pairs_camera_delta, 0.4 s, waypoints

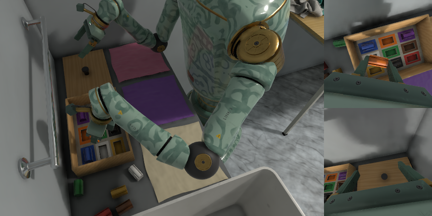R -340 -257 940, -71 60 37, -35 -76 55, 110. L -217 83 763, -33 50 80, 19 -79 58, 49. Base. Camera 782, -1 -59 -81

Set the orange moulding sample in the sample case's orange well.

R: position x=+0 y=+0 z=+0 | L: position x=-40 y=-26 z=+37 rotation rx=-0.5 ry=-12.2 rz=-17.4 grip=-4
